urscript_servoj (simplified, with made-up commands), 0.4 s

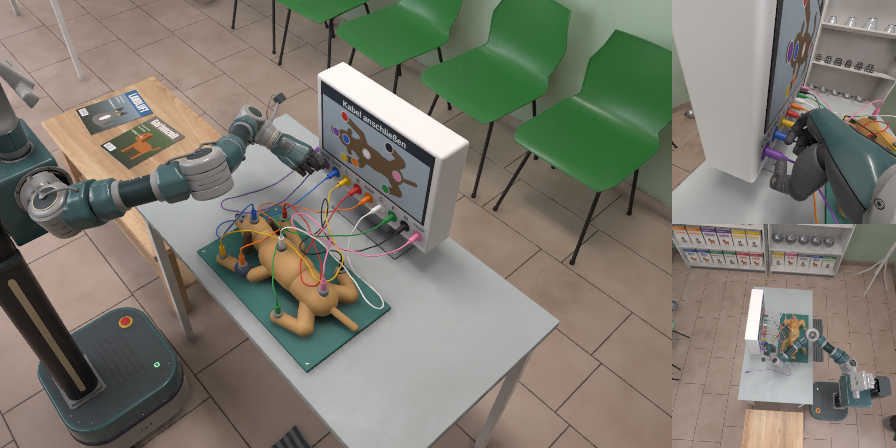R joints 108 36 -121 86 -132 92 -33, 691 -300 133, 52 -23 -82, 2 -96 28, 12, tips 18 28 106, 17 67 108, 7 44 74, -10 40 66, -21 39 60. Torso joints 578. Base. Camera -63 -1235 1209, 45 51 -74, 75 -66 0
servoj([1.8810, 0.6258, -2.1100, 1.4969, -2.2952, 1.6142, -0.5725])
rq_move(222)
set_thumb([0.018, 0.028, 0.106])
set_index([0.017, 0.067, 0.108])
set_middle([0.007, 0.044, 0.074])
set_ring([-0.010, 0.040, 0.066])
set_little([-0.021, 0.039, 0.060])
set_torso([0.578])
set_base([0.000, 0.000, 0.0000])

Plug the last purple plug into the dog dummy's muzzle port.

servoj([2.0305, 0.6771, -2.0324, 1.6623, -2.1771, 1.6969, -0.6476])
rq_move(220)
set_index([0.017, 0.066, 0.108])
set_base([0.000, 0.000, 0.0004])
